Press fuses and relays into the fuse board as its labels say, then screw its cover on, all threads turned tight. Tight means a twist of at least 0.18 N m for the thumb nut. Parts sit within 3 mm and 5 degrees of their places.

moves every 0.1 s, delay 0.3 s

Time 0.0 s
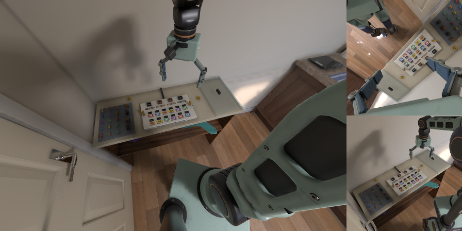C558 R508586345500600500404500529138e534498264

hold
B501502504
B503506515
B505511529
B507517543
B508522556
B510526564
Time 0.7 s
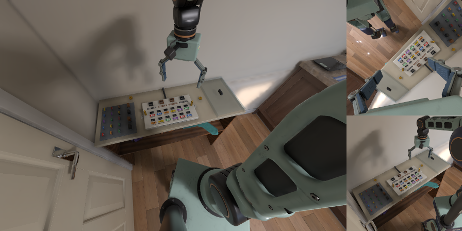C558 R508586345500600500404500529138e534498264

B511528571
B511529573
B510529572
B510528570
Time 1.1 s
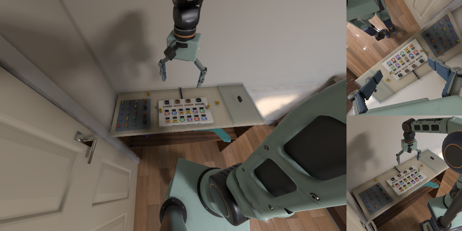C558 R508586345500600500404500529138e534498264

B510524562
B509521554
B507517542
B504512529
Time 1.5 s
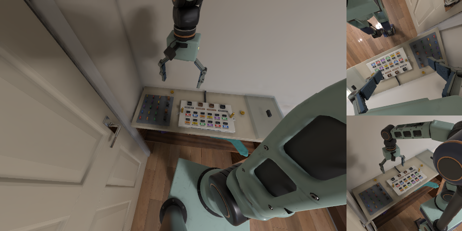C558 R508586345500600500404500529138e534498264

B502505514
hold
hold
hold
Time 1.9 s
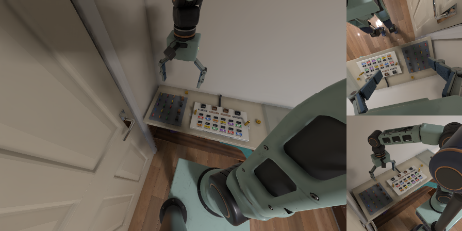C558 R508586345500600500404500530138e534498264

hold
hold
R498499506500500500460
R495498513500500500460
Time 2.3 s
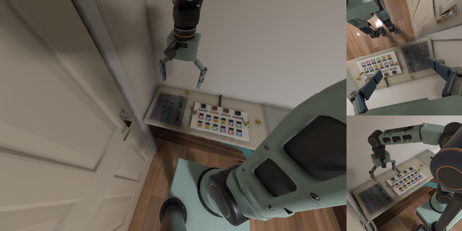C558 R508586345500600500404500530138e534498264

R490501525500499500460
R486505535500499500460
R482515546500499500460
R480527551500499500460
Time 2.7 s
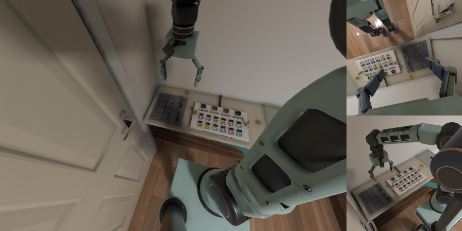C558 R506585351500600500404500529112e532499270

R482540545501499500460
R485551535501499501460
R491560522501499501460
R495569512
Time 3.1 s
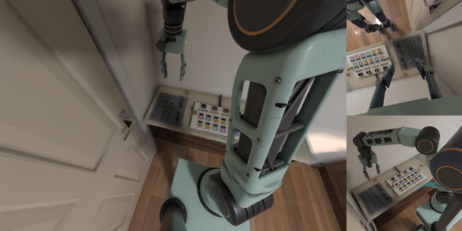C558 R498596370501600499404501528054e525508290

R498573504
R499574500
R500569499
R500563499
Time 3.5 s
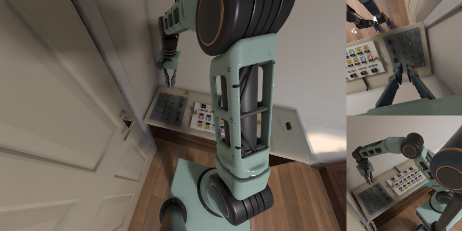C558 R495624377500600499404500527014e520517304

R500551499
R500538499
R500525499
R501516500
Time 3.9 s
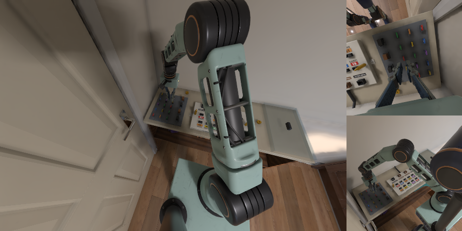C558 R495651377500600499404500527014e517527313

R500507500
hold
hold
hold
